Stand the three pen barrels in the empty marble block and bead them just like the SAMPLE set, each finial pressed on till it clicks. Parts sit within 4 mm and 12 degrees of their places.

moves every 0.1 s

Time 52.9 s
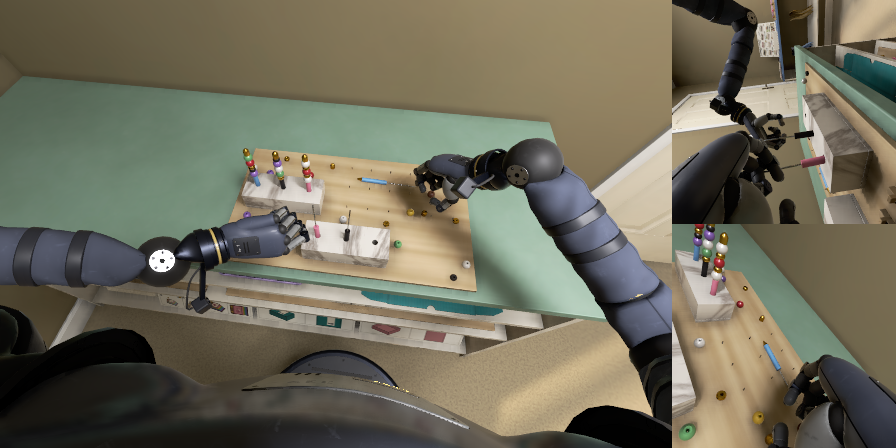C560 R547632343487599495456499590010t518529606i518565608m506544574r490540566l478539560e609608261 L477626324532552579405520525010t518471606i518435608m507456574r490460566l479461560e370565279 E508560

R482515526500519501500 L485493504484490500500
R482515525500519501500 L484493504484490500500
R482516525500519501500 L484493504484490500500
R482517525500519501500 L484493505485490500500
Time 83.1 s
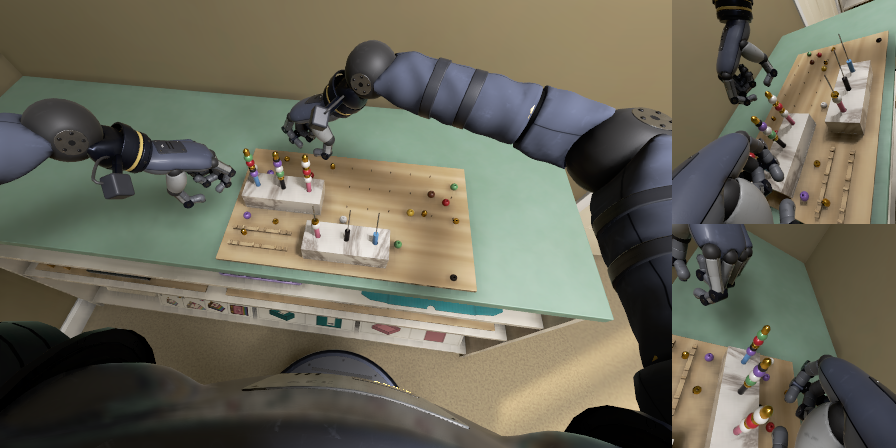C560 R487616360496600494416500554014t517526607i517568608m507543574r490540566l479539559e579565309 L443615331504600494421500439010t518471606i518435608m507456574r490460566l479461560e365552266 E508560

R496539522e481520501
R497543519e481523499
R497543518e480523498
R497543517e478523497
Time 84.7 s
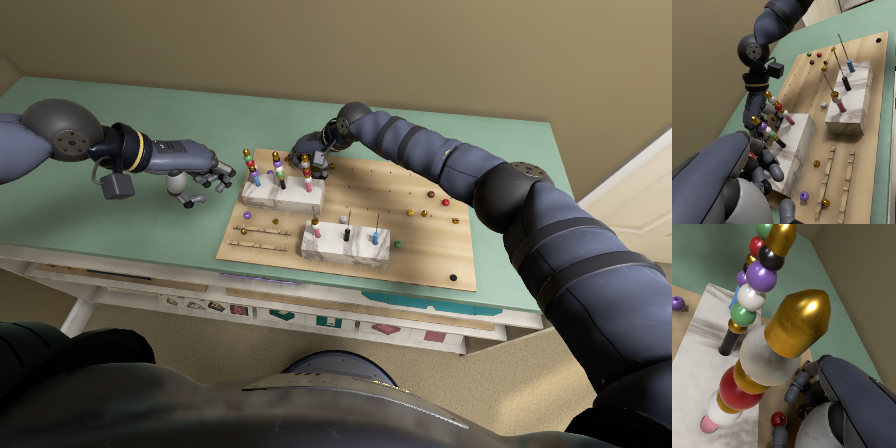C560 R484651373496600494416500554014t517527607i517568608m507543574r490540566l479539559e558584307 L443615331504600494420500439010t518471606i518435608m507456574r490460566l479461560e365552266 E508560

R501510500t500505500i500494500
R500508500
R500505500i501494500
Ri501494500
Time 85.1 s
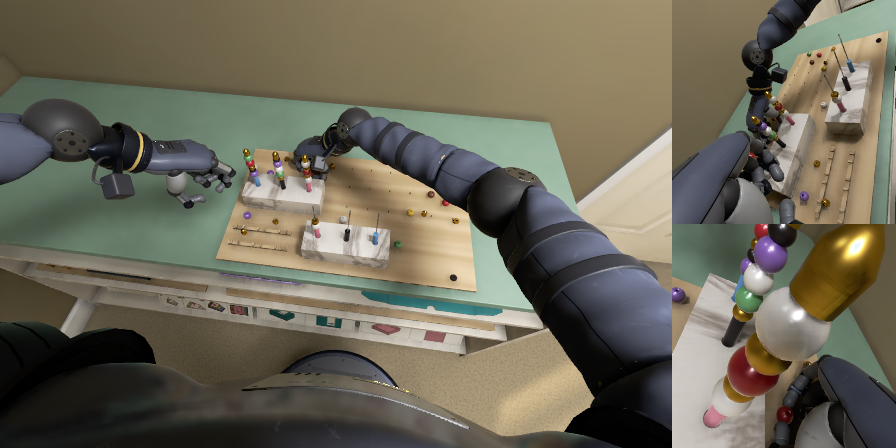C560 R484653374496600494416500554006t517531607i518561609m507543574r490540566l479539559e557585307 L443615331504600494420500439010t518471606i518435608m507456574r490460566l479461560e365552266 E508560

Rt500497499i500499499
Rt500500499i500498498r500500499
Rt501504498i501497497m500500497r500500497l501501498
Rt501506498i501495498
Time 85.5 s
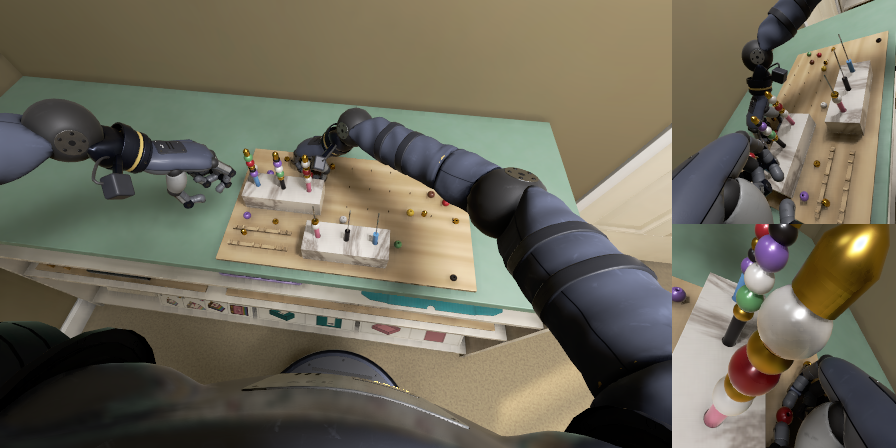C560 R484654373496600494416500554006t517530606i518560607m507543573r490540565l479539559e557585307 L443615331504600494420500439010t518471606i518435608m507456574r490460566l479461560e365552266 E508560

R500499500m500500497r500500497l501500497
R500493499t501505498i501494498m500500497r500500497l500500498
R500485499t500505498m500500497r500500497l500500498
R501479498500501500500t500505498i501493497m500500497r500500497l500500498
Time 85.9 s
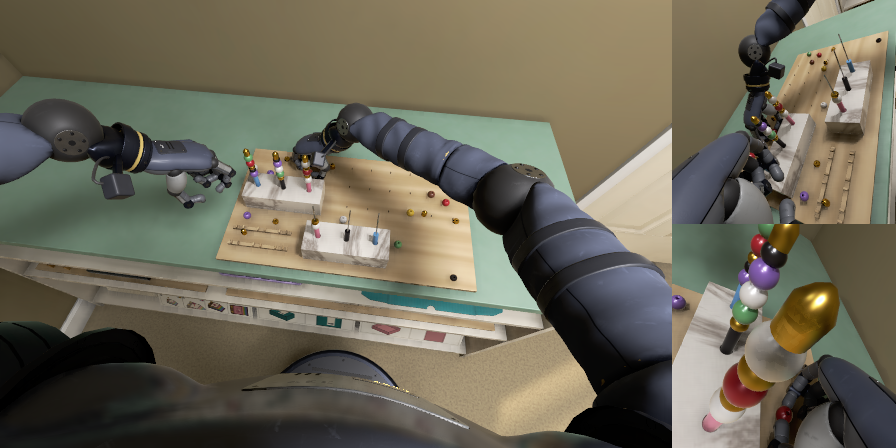C560 R484651373496600494416500554004t518533606i519560608m507543569r490540561l479540556e558584307 L443615331504600494420500439010t518471606i518435608m507456574r490460566l479461560e365552266 E508560

R501474496500502500500m500500497r500501497l500501498e516484505
R502465492500504500500m500500497l500501498e522477507
R502455489499506500500
R503450487499506500500m500501498r500501498l500501498
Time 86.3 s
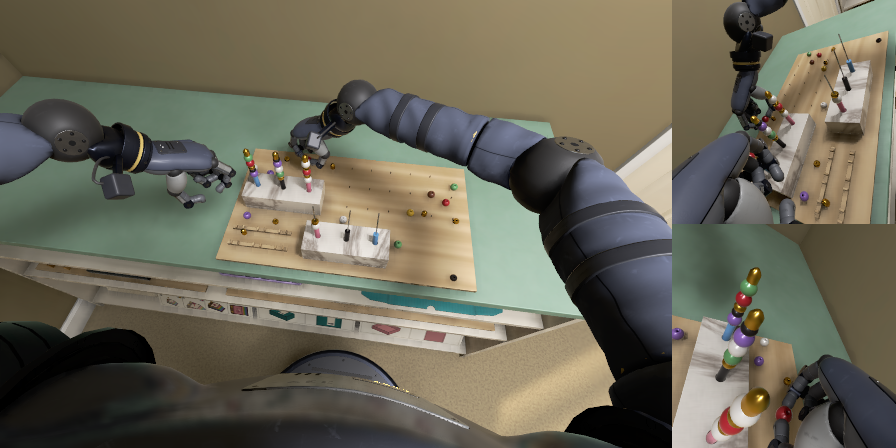C560 R484636370496600495419500559004t518533606i518559608m507543565r490541558l478541553e567575310 L443615331504600494420500439010t518471606i518435608m507456574r490460566l479461560e365552266 E508560

R503448486500506500500
R503450482500507500500
R503453477499508500500m500501498r499501499e521470500
R505462467499508500500
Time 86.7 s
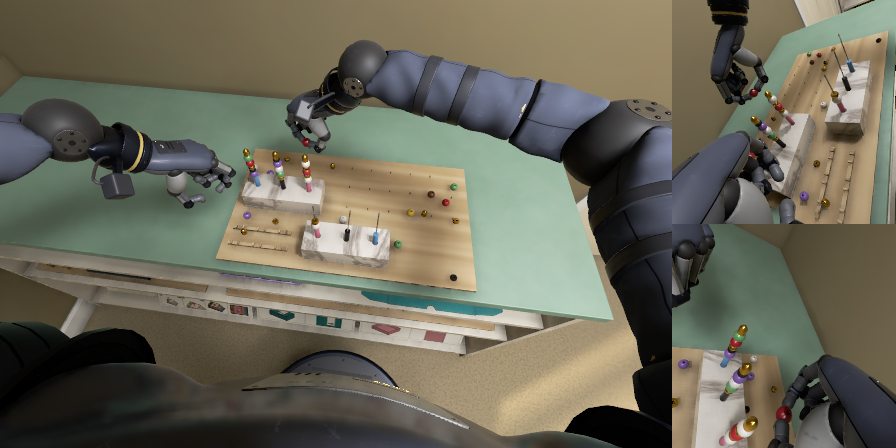C560 R486612361495600496427499569004t518533606i518559608m507545563r490542556l478541552e577563310 L443615331504600494420500439010t518471606i518435608m507456574r490460566l479461560e365552266 E508560

R507472458499507500500
R509484452499506500500
R509495449499506500500
R509506451499506500500
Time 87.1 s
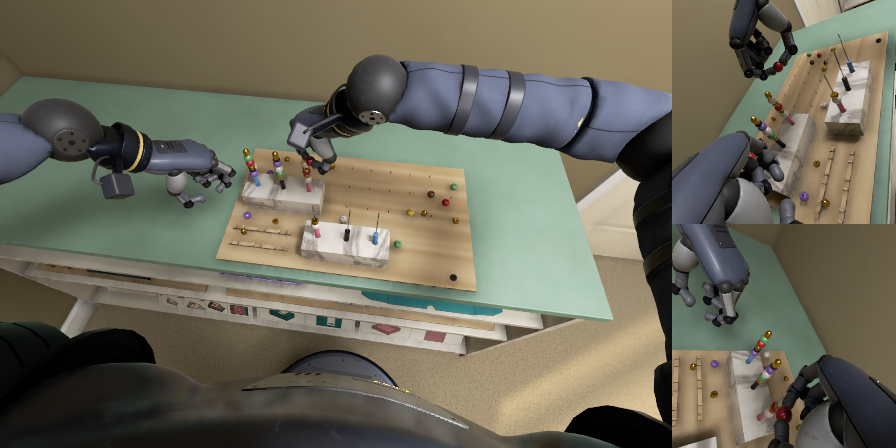C560 R490606340494600496434499575005t518533606i518559608m507545562r490542556l478542552e587558308 L443615331504600494420500439010t518471606i518435608m507456574r490460566l479461560e365552266 E508560

R508513456499506500500e513506494
R505513466499505500500
R503510477499503499500
R501505488
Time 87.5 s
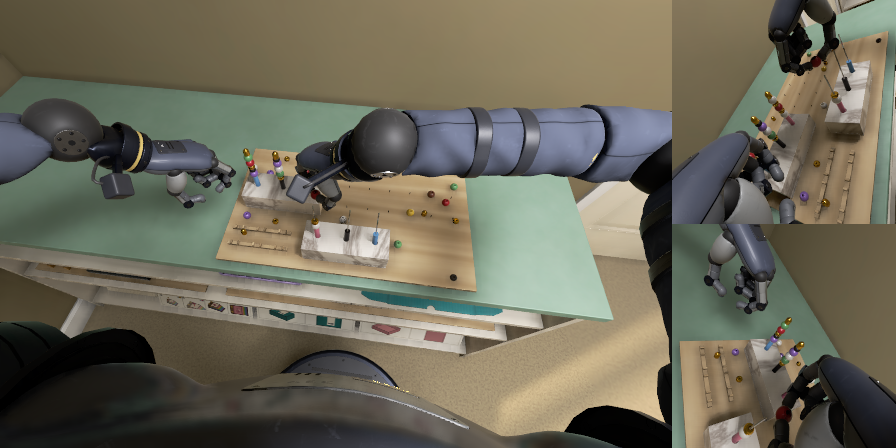C560 R492611327494600496439500579005t518533606i518559608m507545562r490542556l478542552e591561306 L443615331504600494421500439010t518471606i518435608m507456574r490460566l479461560e365552266 E508560

R501502496
hold
hold
R496504499
R493508498
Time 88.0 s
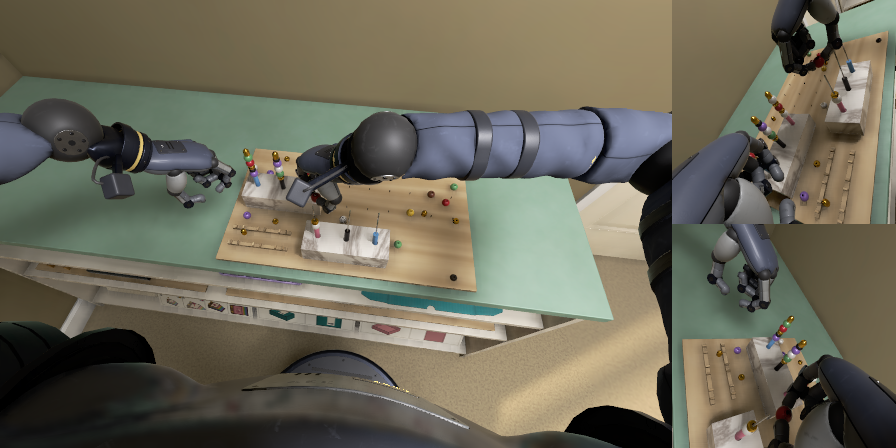C560 R491612327495600496439500579005t518533606i518559608m507545562r490542556l478542552e590561306 L443615331504600494420500439010t518471606i518435608m507456574r490460566l479461560e365552266 E508560

R495510498
R499509500
R501507500
R501508499
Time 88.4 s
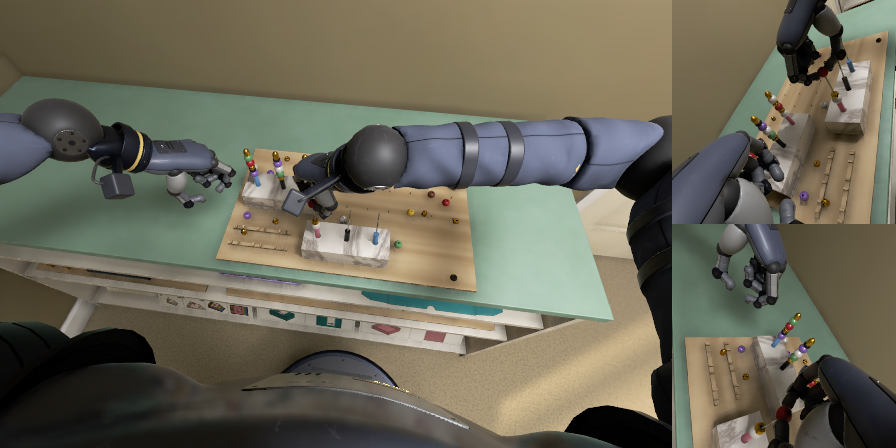C560 R490616326495600496439500579005t518533606i518559608m507545562r490542556l478542552e589564306 L443615331504600494420500439010t518471606i518435608m507456574r490460566l479461560e365552266 E508560

R501514498
R502521497
R502522497
R502518498e501510497
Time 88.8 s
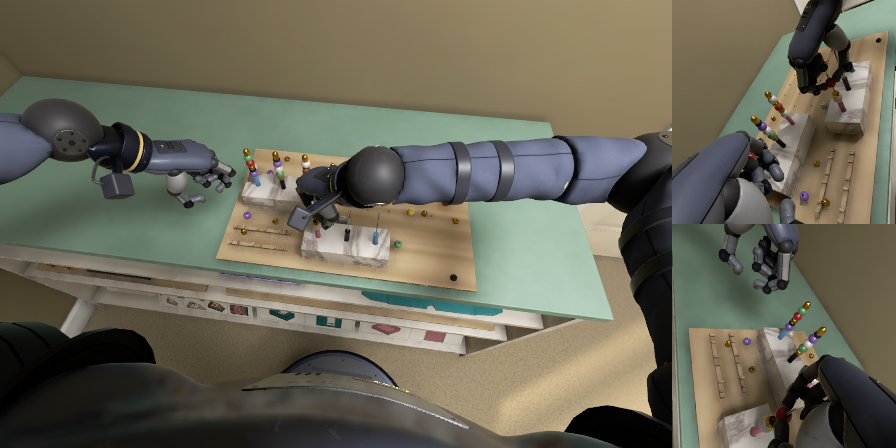C560 R491623325495600495439500579005t518533606i518559608m507545562r490542556l478542552e590569305 L443615331504600494420500439010t518471606i518435608m507456574r490460566l479461560e365552266 E508560

R501511499e501503499
hold
hold
hold
Rt499503498i501494497
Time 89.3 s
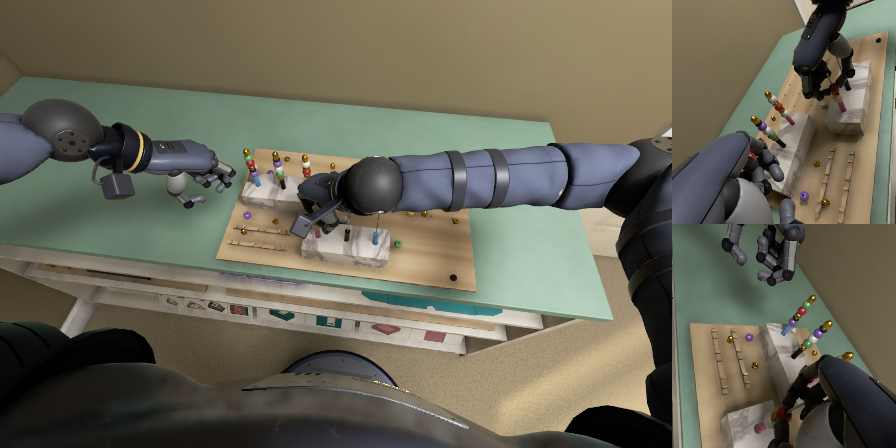C560 R491626325495600496439500579005t518533606i518559608m507545562r490542556l478542552e590570305 L443615331504600494420500439010t518471606i518435608m507456574r490460566l479461560e365552266 E508560

Rt500501499i501498499
Rt500499500i500501500
Rt500498500i500502500
Rt500496501i499503499
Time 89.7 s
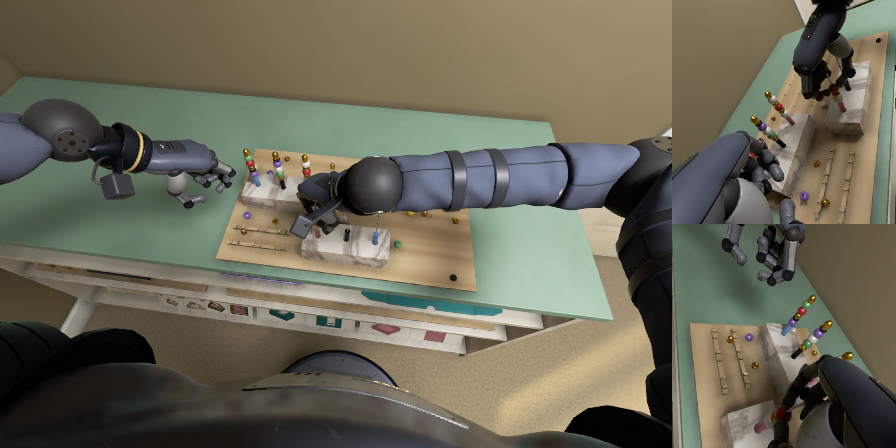C560 R491626325495600496439500579007t518532606i518562608m507545562r490542556l478542552e590570305 L443615331504600494420500439010t518471606i518435608m507456574r490460566l479461560e365552266 E508560

Rt500495500i500504499
Rt499496500i499505500m500499505r500500503l500500502
Rt499499499m500498507r500499504l500500503
Rt499500500m500499508r500498507l500499503
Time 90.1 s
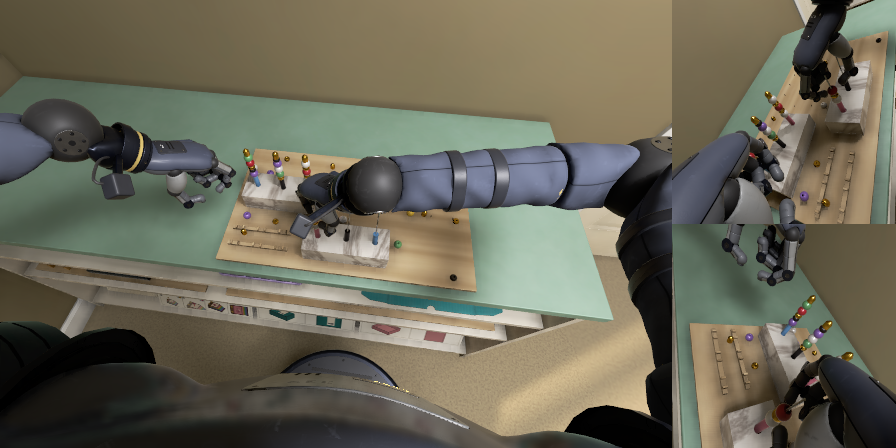C560 R491626325495600496439500579013t518527606i517567608m507544567r490542559l478541553e590570305 L443615331504600494420500439010t518471606i518435608m507456574r490460566l479461560e365552266 E508560

Rm500500506l501497504
Rm500500505r500501503l501498504
R502497501i500499500r500500502l501499503
R504494503r500500502
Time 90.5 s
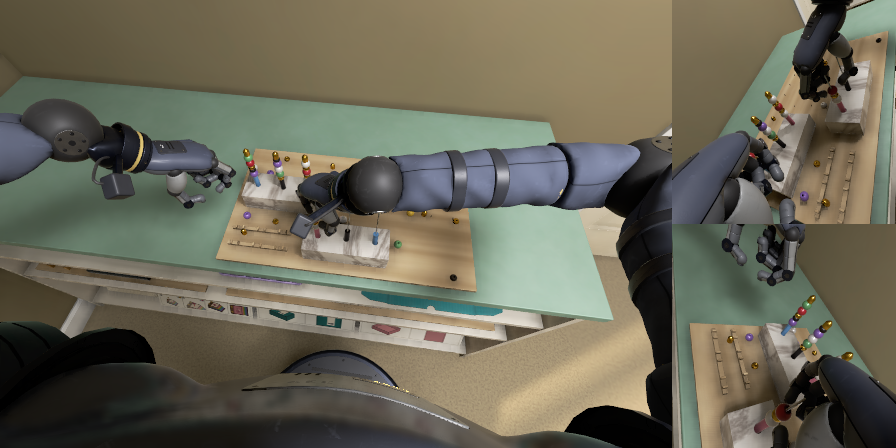C560 R491626325495600495439500579013t517527606i517567608m507543574r490541564l478539558e590570304 L443615331504600494420500439010t518471606i518435608m507456574r490460566l479461560e365552266 E508560

R506491504l500500502
R506488504
R505481503500498500500
R506474502500495500500
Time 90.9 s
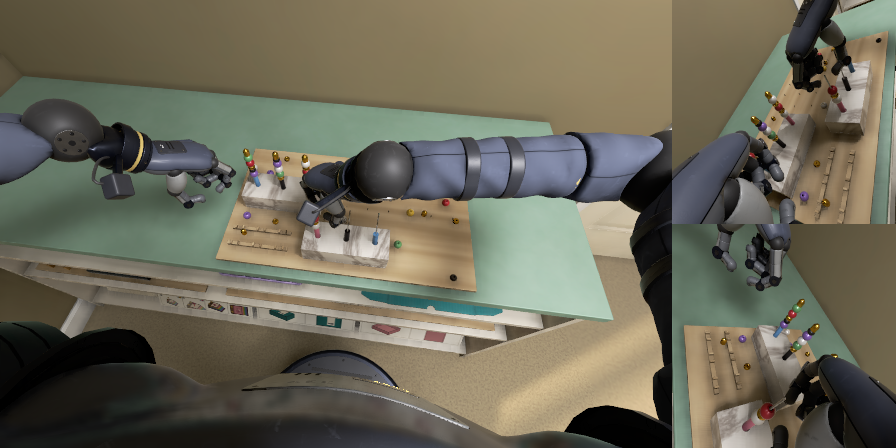C560 R493622327495600496439500579013t517527606i517566608m507543574r490541566l478539560e592566304 L443615331504600494420500439010t518471606i518435608m507456574r490460566l479461560e365552266 E508560

R517474503500490500500
R530480505500487500500
R540493507500485501500
R544505508500484501500e537491474
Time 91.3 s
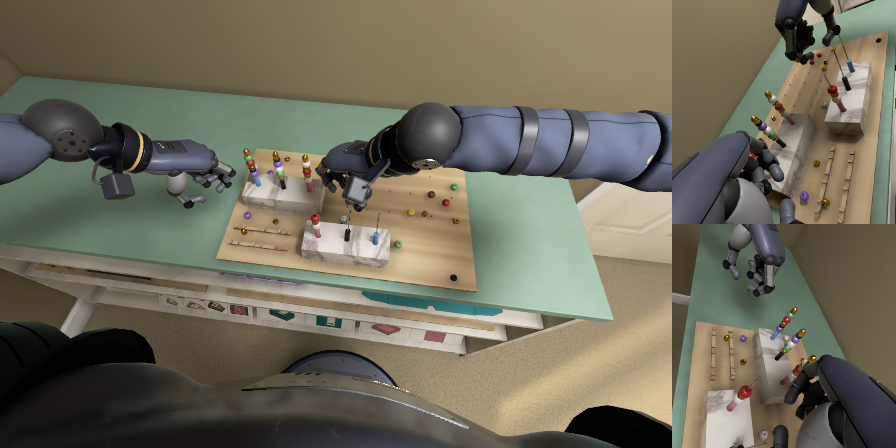C560 R505612329495600495425500566013t517527606i517566608m507543574r490541566l478539560e605559298 L443615331504600494420500439010t518471606i518435608m507456574r490460566l479461560e365552266 E508560

R548513509500485500500
R550516509500486500500
R552518508500485500500
R552520509500484500500
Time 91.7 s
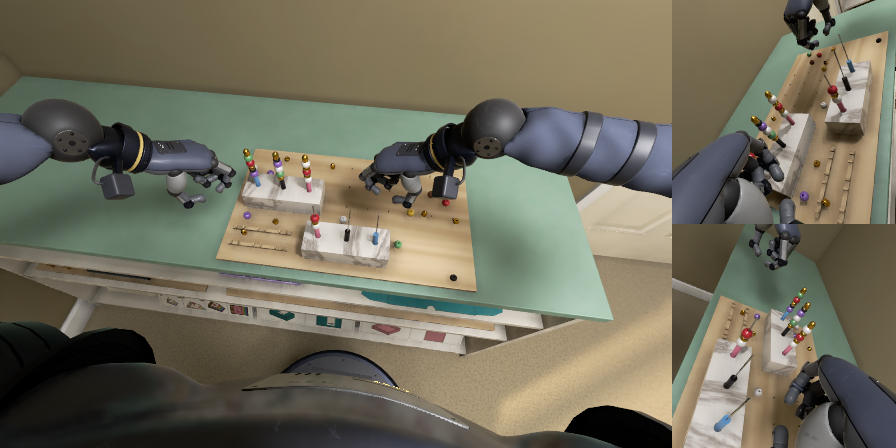C560 R527619332496600494412500548013t517527606i517566608m507543574r490541566l478539560e618559285 L443615331504600494420500439010t518471606i518435608m507456574r490460566l479461560e365552266 E508560

R548521508500486500500
R543523507500487499500
R539524507500488499500
R536525507500489500500
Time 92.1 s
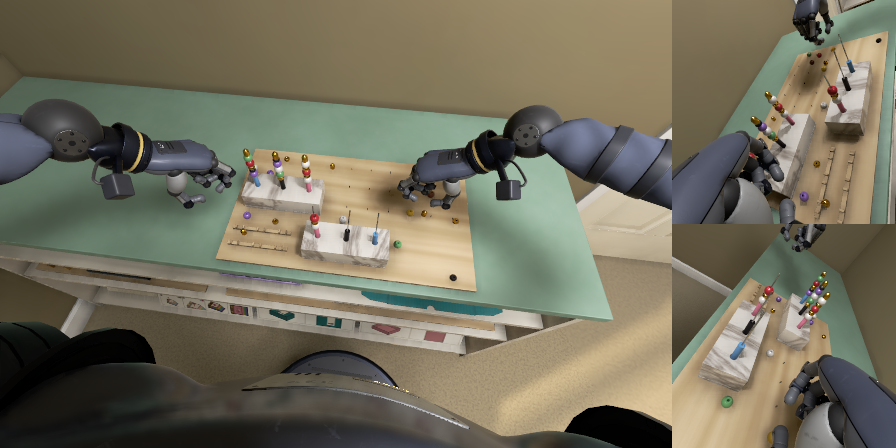C560 R546629336498600493405500530013t517527606i517566608m507543574r490541566l478539560e623565278 L443615331504600494421500439010t518471606i518435608m507456574r490460566l479461560e365552266 E508560

R536528506500489500500
R535529506500489499500e499510498
R534529506500489499500
R532527506501489500500
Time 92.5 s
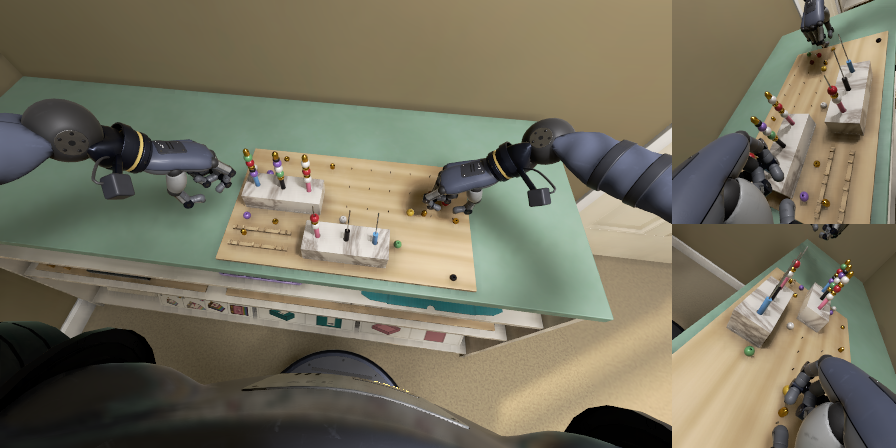C560 R561641338499600493401500515013t517527606i517566608m507543574r490541566l478539560e623570276 L443615331504600494420500439010t518471606i518435608m507456574r490460566l479461560e364552266 E508560

R526522504500491500500
R519515503500494500500
R509507502
R503502501501499499500
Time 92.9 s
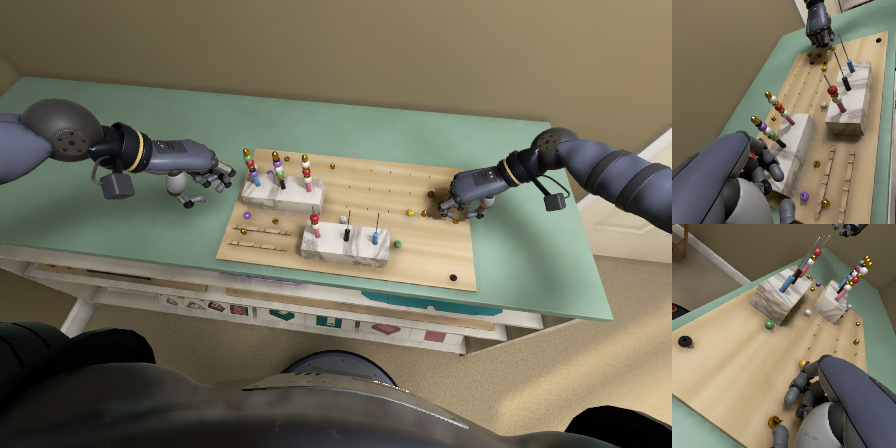C560 R569648340499600493400499505013t517527606i517566608m507543574r490541566l478539560e622574277 L443615331504600494421500439010t518471606i518435608m507456574r490460566l479461560e365552266 E508560

hold
hold
R500504500
R500509500
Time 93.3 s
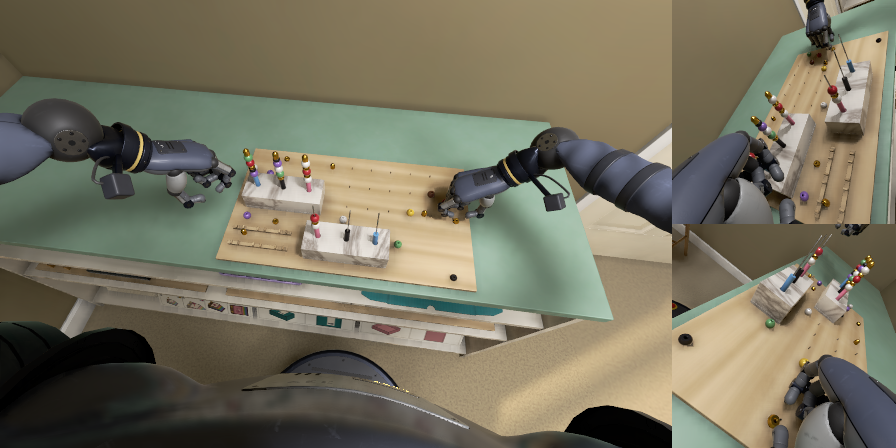C560 R570648340500600493400500505013t517527606i517566608m507543574r490541566l478539560e622574277 L443615331504600494421500439010t518471606i518435608m507456574r490460566l479461560e365552266 E508560

R499511500
R499511500t500504500i500496500
R500510500t500505500i500495500
R500507500i501495500
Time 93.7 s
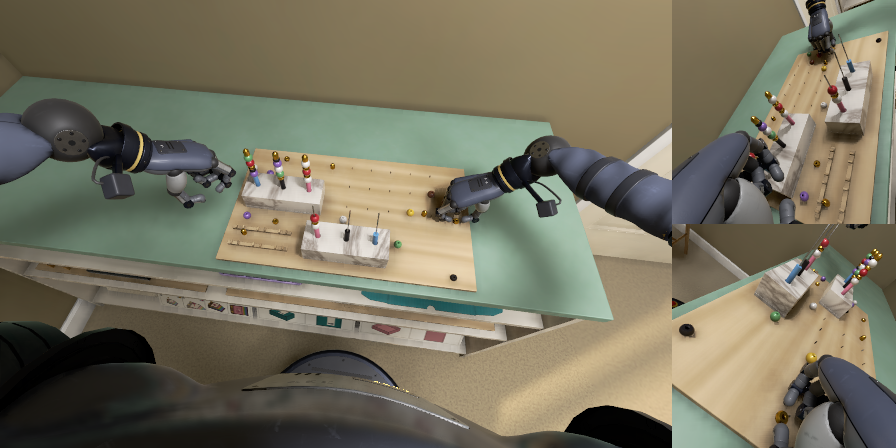C560 R570653340500600493400500505010t517529606i518564608m507543574r490541566l478539560e620577277 L443615331504600494420500439010t518471606i518435608m507456574r490460566l479461560e365552266 E508560

R500504500i501495500
Rt500502500i500495500
R500500499499500500500t500502500i500495500
Rt500499500i500499500
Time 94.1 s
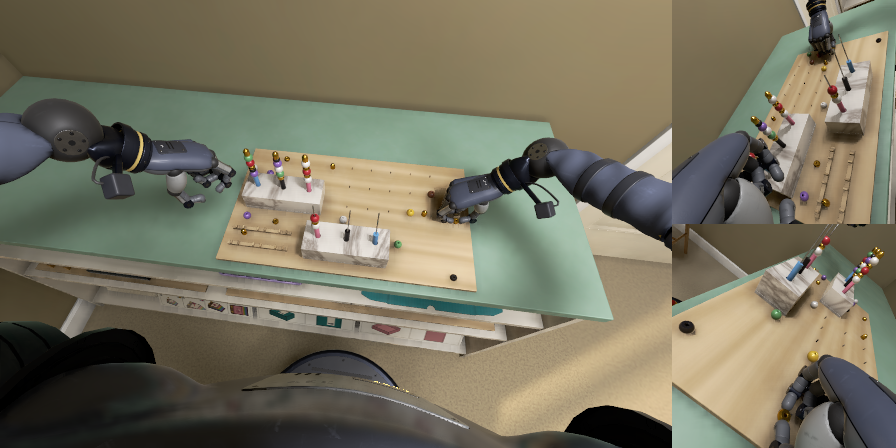C560 R570654340499600493400500505003t517533607i518558608m507543574r490541566l478539560e620577278 L443615331504600494420500439010t518471606i518435608m507456574r490460566l479461560e365552266 E508560

Rt501501498i501498498m499500499r500500499l501500499
Rt501504497i501496497m500500497r500500497l501500497
R500499500t501506497i501495497
R499492500t500504499m500500497r500500497l501500497
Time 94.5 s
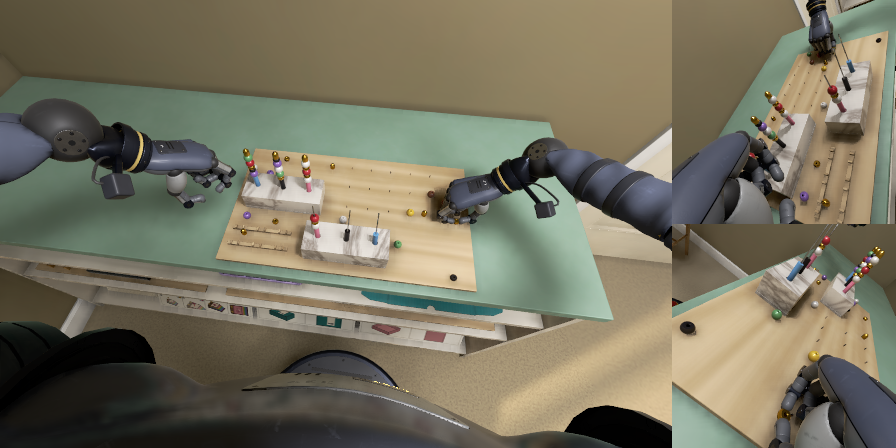C560 R569654340500600493400500505002t518534605i519557607m507543572r490540563l479539557e620577278 L443615331504600494420500439010t518471606i518435608m507456574r490460566l479461560e365552266 E508560

R497485500t500505499i501494498m500500497r500500497l501501497e504490499
R491482499500503500500t500505498m500500497
R483481497500506500500i501493497m500500497r500501497l500500498
R472476494500510500500t501506497m500500497l500500498
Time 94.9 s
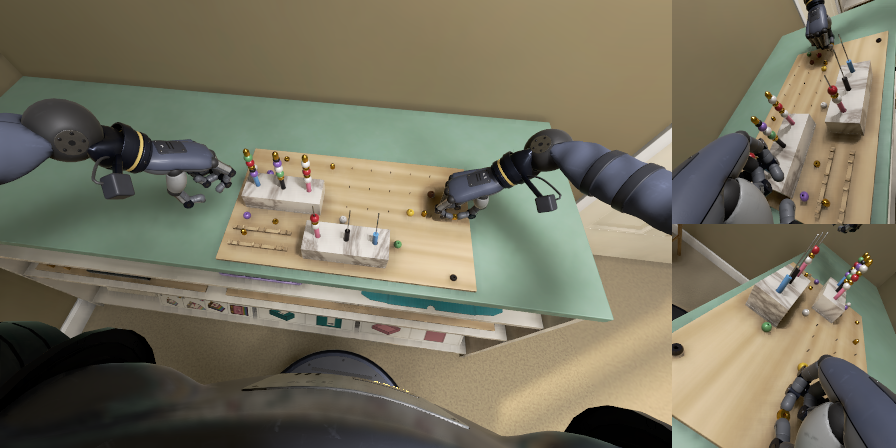C560 R565647339499600493400500509001t517534606i519557608m507543568r490541560l479540554e622573277 L443615331504600494420500439010t518471606i518435608m507456574r490460566l479461560e365552266 E508560

R462470493500514500500
R456467493500515500500m500500497r500501497l500501498e503481503
R455467492500515500500
R455467492500516501500
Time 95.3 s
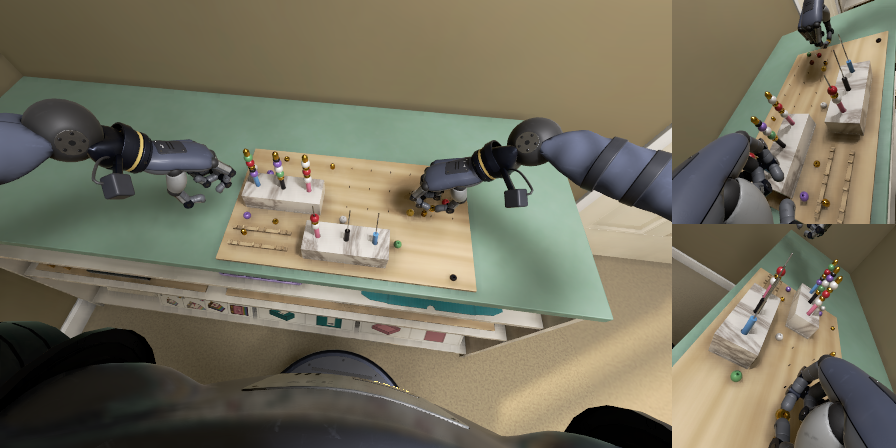C560 R548633336499600493405501530001t518534606i518557608m507543564r490542557l478541552e623566278 L443615331504600494420500439010t518471606i518435608m507456574r490460566l479461560e365552267 E508560

R456467492500516501500m500501499r500501499l500501499
R459470492500517500500
R461473493499517500500
R459476493499517501500
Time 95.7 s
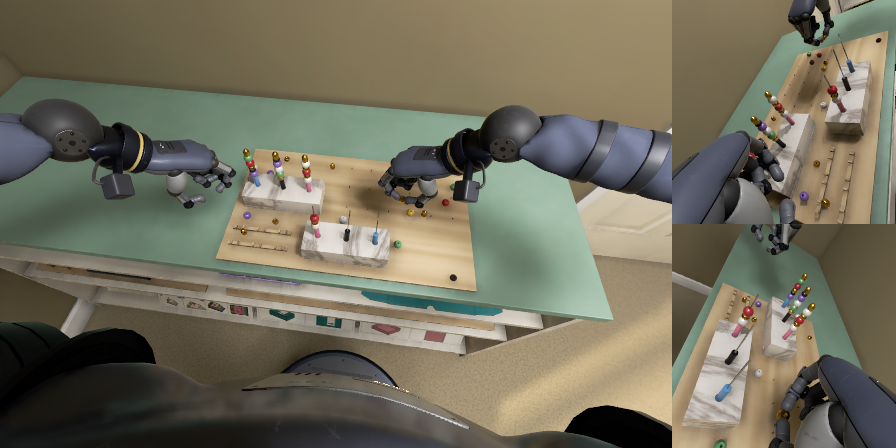C560 R530620333497600494415500552002t518534606i518557608m507544563r490543556l478541551e620559284 L443615331504600494420500439010t518471606i518435608m507456574r490460566l479461560e365552267 E508560

R457479493500516501500e477490525
R452483492500514500500
R449487491500513500500
R448493491500513500500
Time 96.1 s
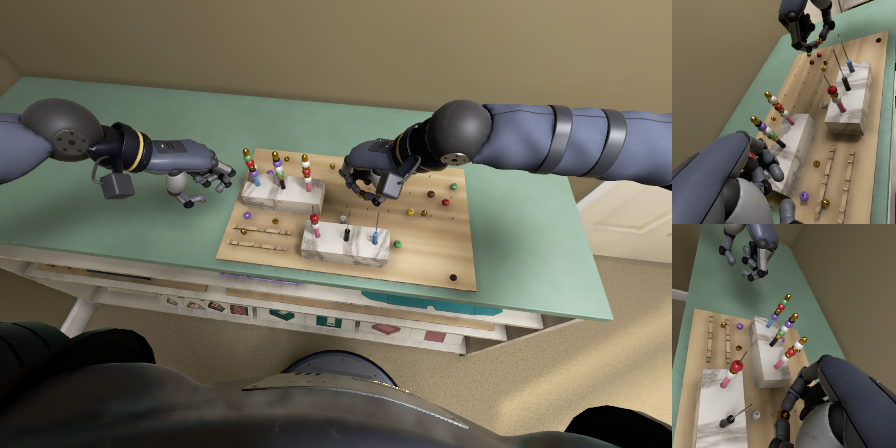C560 R509613330495600495428500569002t518534606i518557608m507544563r490543556l478542551e607556296 L443615331504600494420500439010t518471606i518435608m507456574r490460566l479461560e365552266 E508560

R452497491500512500500
R463499493500509501500
R476499496500507501500e473501513
R489500498
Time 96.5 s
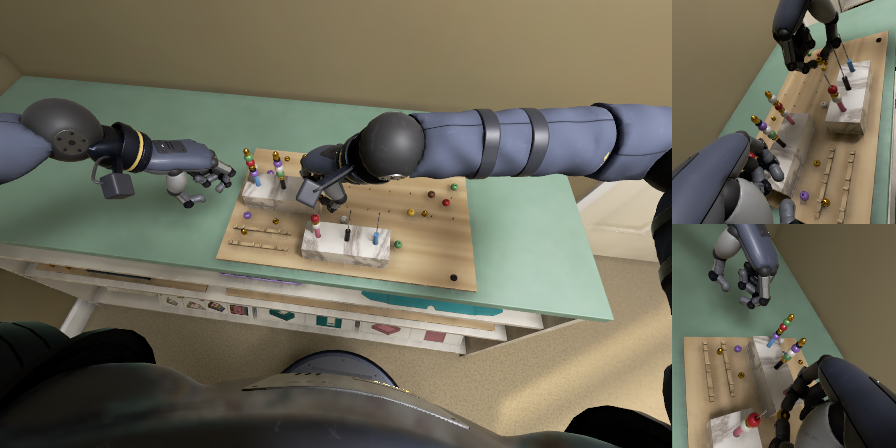C560 R493612327494600496439500579002t518534606i518557608m507544563r490543556l478542551e592559305 L443615331504600494420500439010t518471606i518435608m507456574r490460566l479461560e365552266 E508560

R497500499
hold
hold
R497503499
